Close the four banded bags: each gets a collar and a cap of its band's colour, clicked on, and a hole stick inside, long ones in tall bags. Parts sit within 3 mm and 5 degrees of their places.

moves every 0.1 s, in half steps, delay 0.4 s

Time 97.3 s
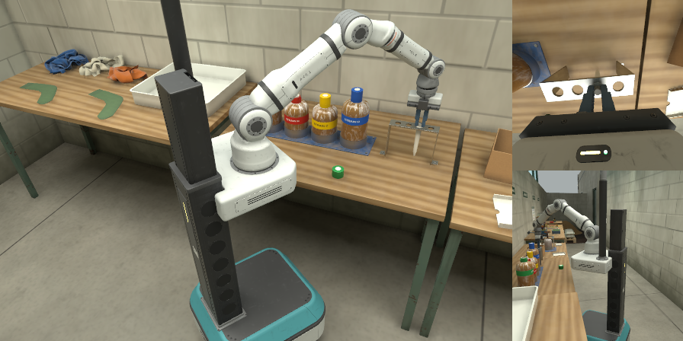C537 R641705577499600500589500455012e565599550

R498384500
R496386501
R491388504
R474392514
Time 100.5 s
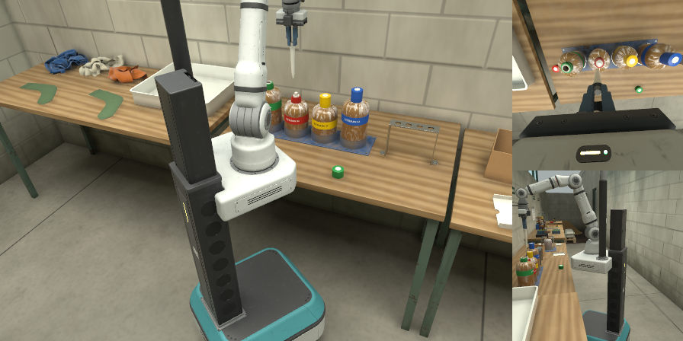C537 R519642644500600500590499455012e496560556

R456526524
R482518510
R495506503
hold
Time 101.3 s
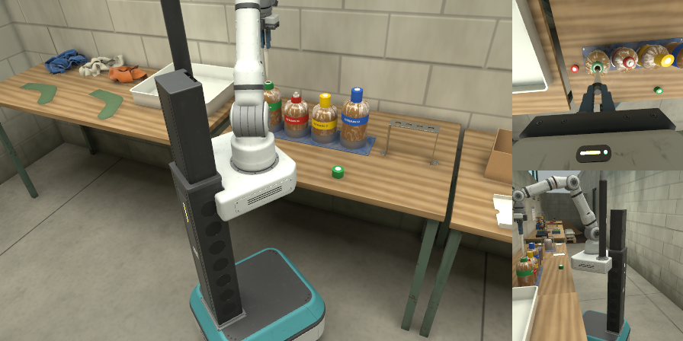C537 R500647654500600500590500455012e491563565

R500576502
R500588500
R500596500
R500600500
R500596500
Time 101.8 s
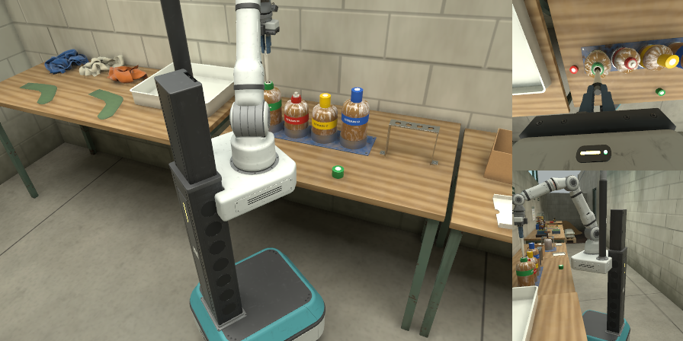C537 R500659655500600500590500455012e491565569

R500574500
R500544500
R500518500
hold
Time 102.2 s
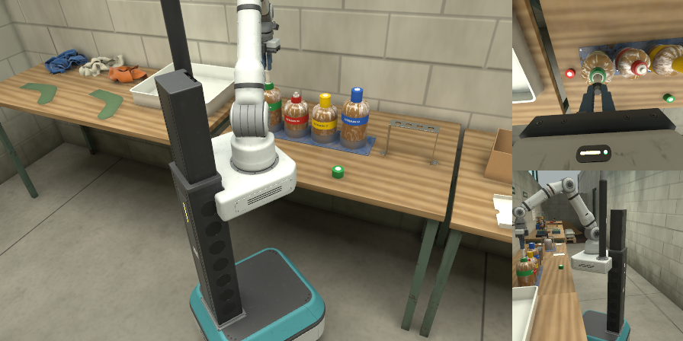C537 R500677655500600500590500455012e492570576

hold
R500500500500500500510
hold
hold
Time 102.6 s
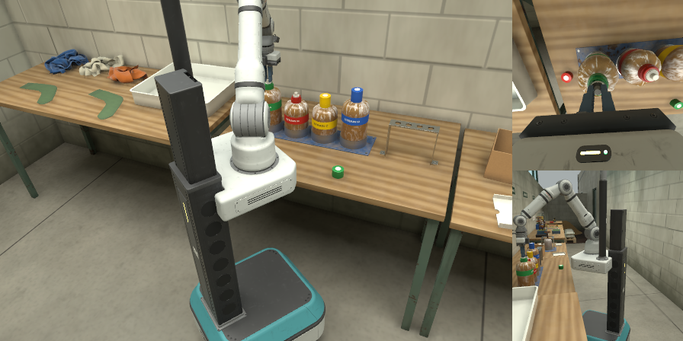C537 R500685655500600500590500455012e492572579

hold
hold
hold
hold
R498470498500502500540
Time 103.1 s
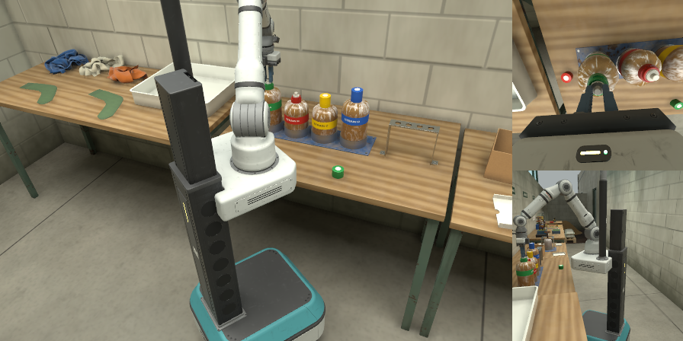C537 R500685655500600500590500455022e492572579

R492446500500504500540
R472448504500516500540
R451472509500530500539
R440500514500538500500
R437518512500540502500
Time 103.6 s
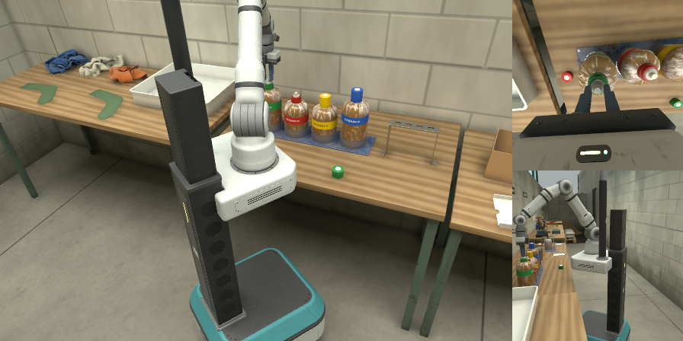C537 R499678655500600500588500453029e492570577

R437532510500540502500
R437542512500538502500
R437552512500538500500
R437564512500538500500
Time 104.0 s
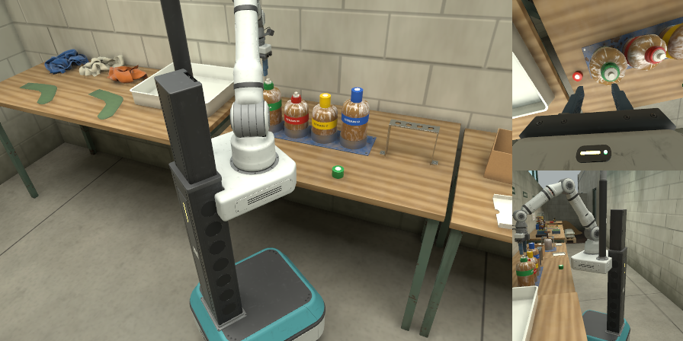C537 R489678657500600500576500434061e487570577

R439580512500538502500
R443594511500534502500
R455604508500528502500
R464610506502522500500
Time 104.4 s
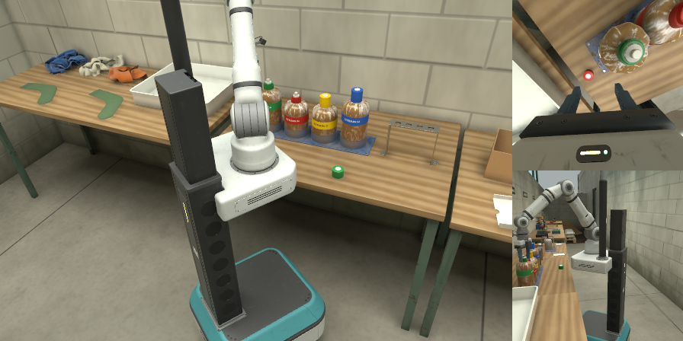C537 R474690659500600500552499415064e482575584

R476616503502516500500
R484612504500510500500
R492592502
R498564500
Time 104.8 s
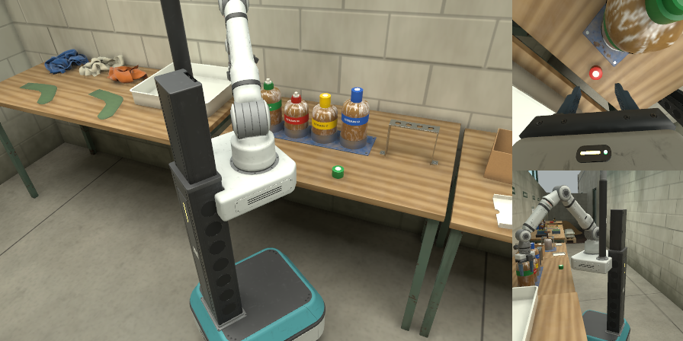C537 R466712661500600500535500406064e476585595

R500532500
hold
hold
hold
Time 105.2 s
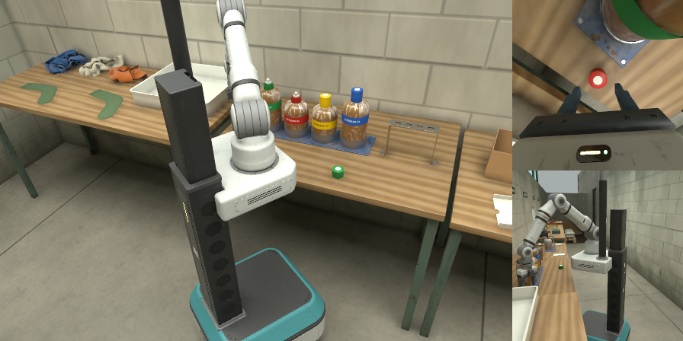C537 R464729661500600499532499405064e473597603

hold
R502524500500500500493
R504550499
R503562497
R500552500
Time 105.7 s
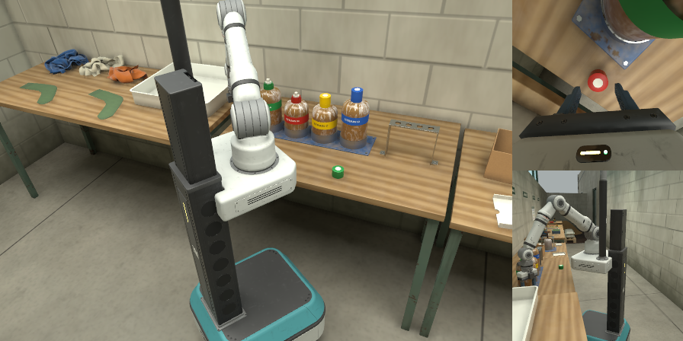C537 R464730661500600500532500405064e473598604

R500534498
R500522500
hold
R500504500
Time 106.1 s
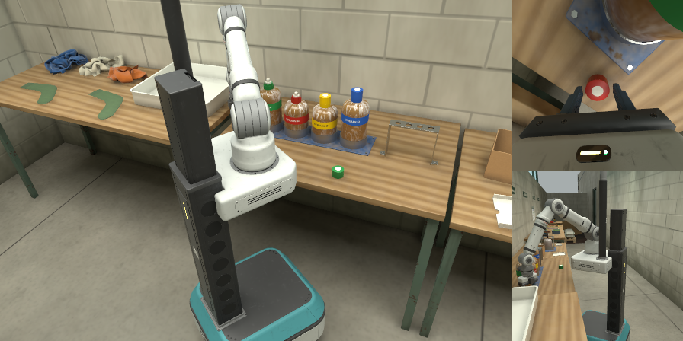C537 R465741661500600499532499405057e473605608

hold
R500500500500500500460
R500498500500500500460
R500498500500500500460
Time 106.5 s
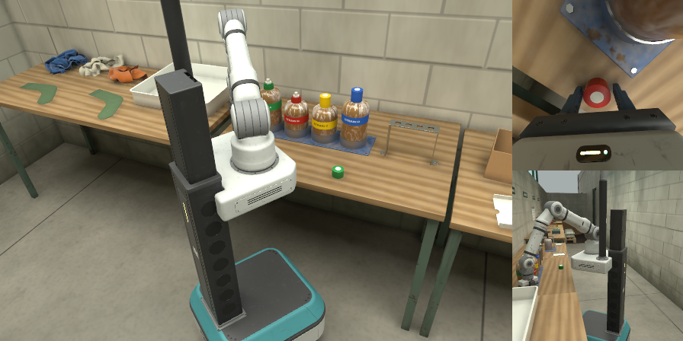C537 R465743661500600500532500405057e473607609

R500500500500500500460
R500500500500500500460
R500500500500500500490
R500500500500500500490
R500500500500500500490
hold
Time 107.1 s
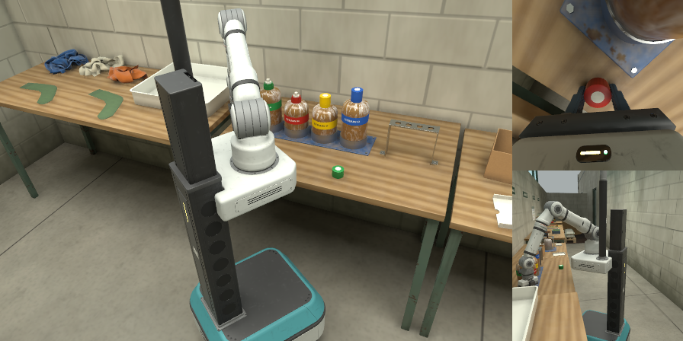C537 R465743661500600500532499405044e473607609

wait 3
R500472500
R502440500
R502406498
R505392497
R509382496500498500500
R513382495500494500500
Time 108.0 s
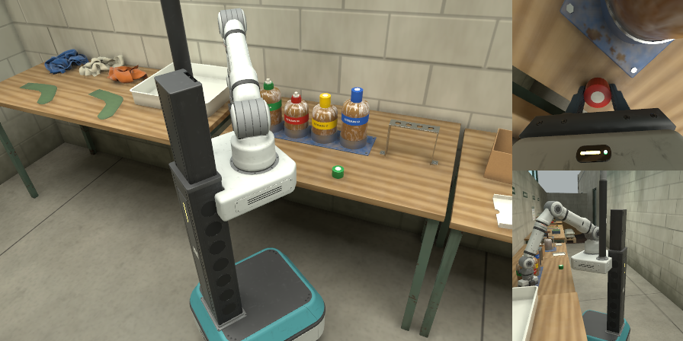C537 R465738661500600500532500405044e473603607

R519384494500492500500
R525386492500492500500
R536388488500488500500
R547392483500484500500
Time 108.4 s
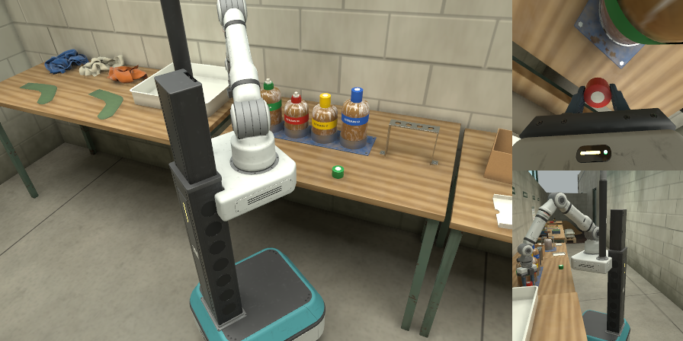C537 R466715660500600500534500406044e476588597

R561402480498480498500
R573414477498476498500
R586432472500470498500
R597450468500466498500
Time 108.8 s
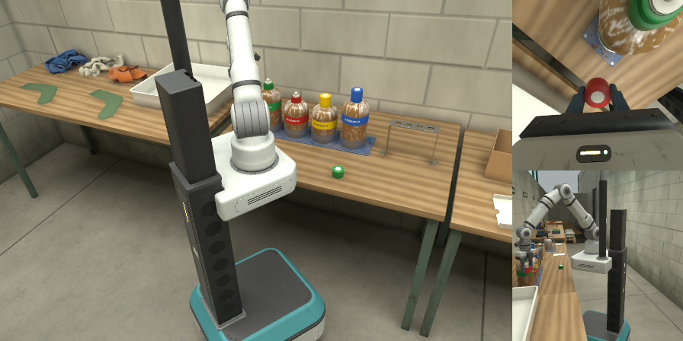C537 R472694658500600501540501408044e480575584

R607470465500464498500
R611488467500462498500
R611506465500460498500
R611518465500460498500
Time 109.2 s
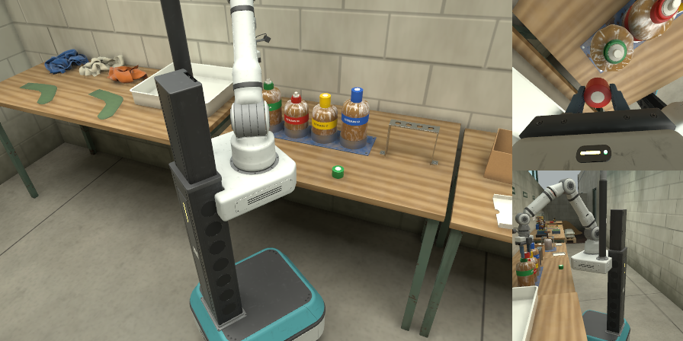C537 R490677652500600500559500419044e488568574

R609530465500462498500
R601538467500466498500
R574542475500474498500
R544538486500484498500
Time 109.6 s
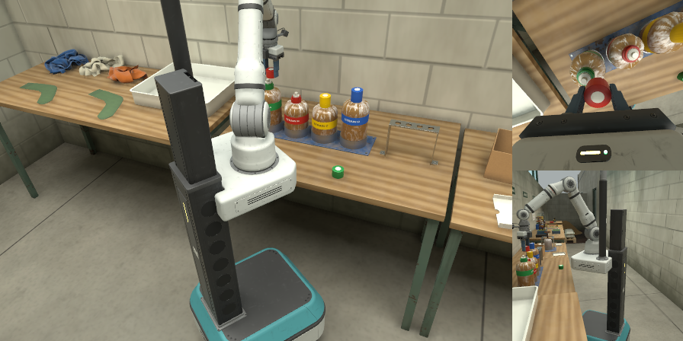C537 R513677645500600501579500438044e497566569

R518524496
R506508499500498500500
hold
hold
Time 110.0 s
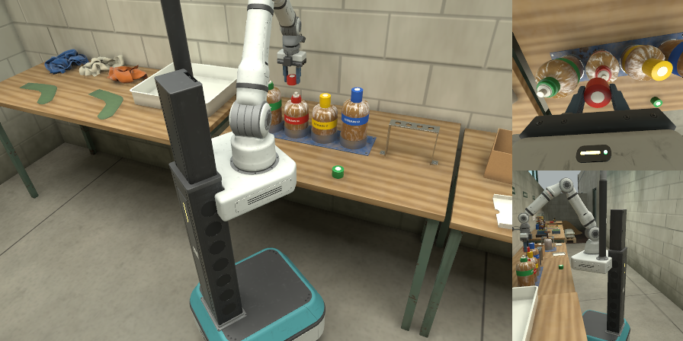C537 R528684640500600501589500454044e504568571

hold
hold
R498520500
R498538500
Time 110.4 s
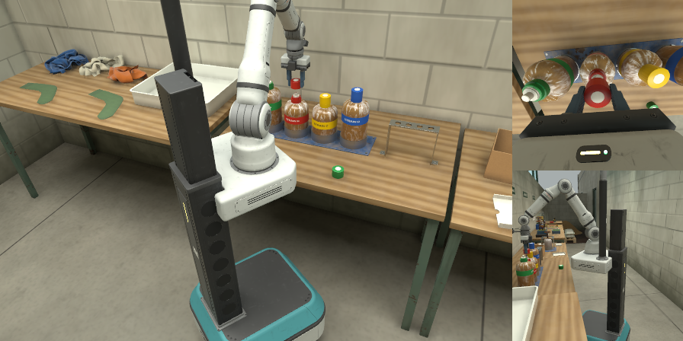C537 R530686640500600501589500455044e505568571

R500548500
R500542500
R500538500
R500536500
R500534500
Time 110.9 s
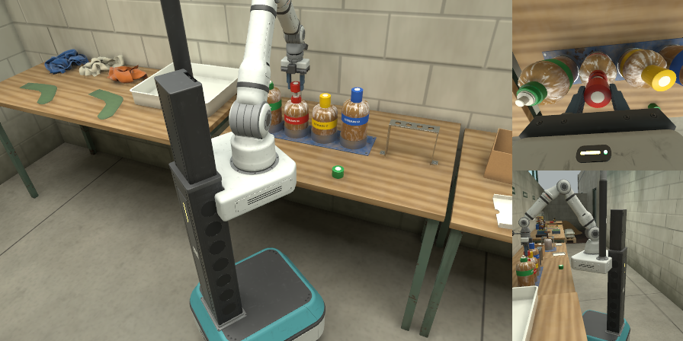C537 R529692640500600500589500455044e506571575

R500534500
R500526500
hold
hold
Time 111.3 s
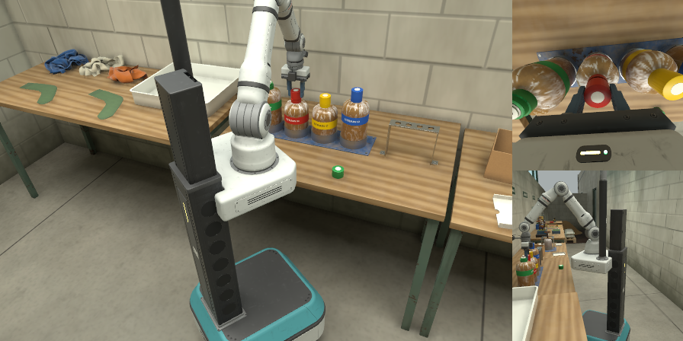C537 R530699640500600501589500455044e507573578

R500514500
R500502500500500500510
R500500500500500500508
hold
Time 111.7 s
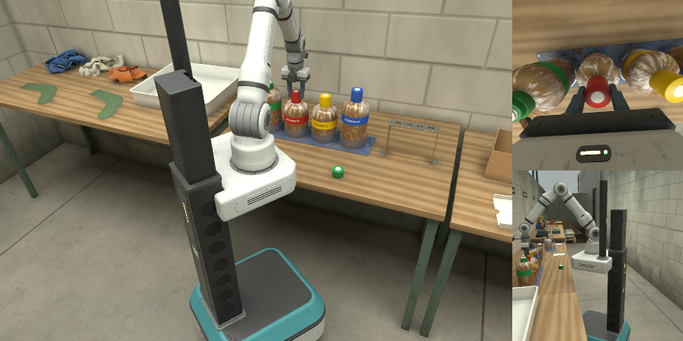C537 R530699640500600501589500455044e507574579

hold
hold
hold
hold
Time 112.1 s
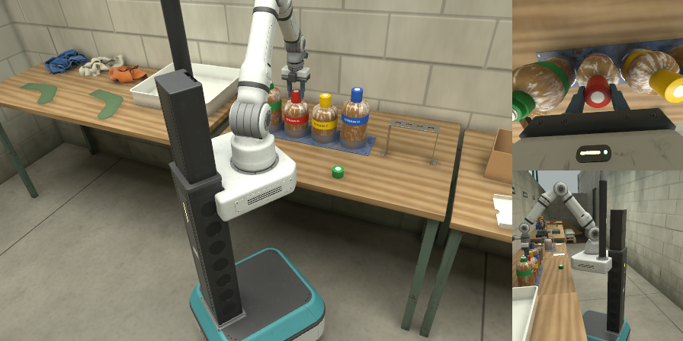C537 R530699640500600500589500455052e507574578

hold
R500474500500500500512
R501448496
R508436473
R519448449
R530480424
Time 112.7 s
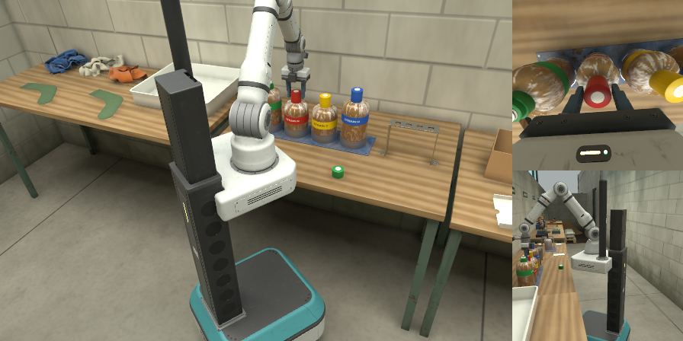C537 R530699640500600501589500455052e507573578

R537512410
R538534403
R538540405
R536544406
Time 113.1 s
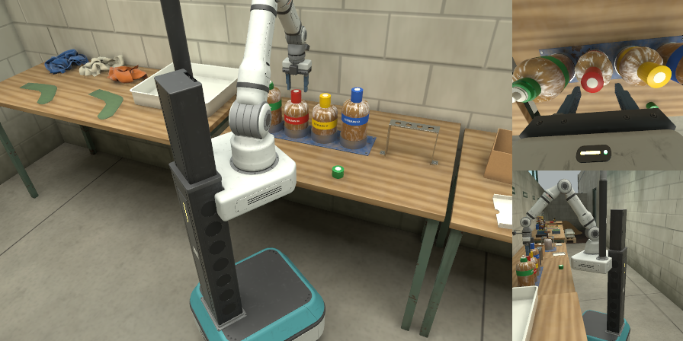C537 R533688631500600501589500455064e506566567

R536546408
R536546408
R537548410
R535550408498500498500
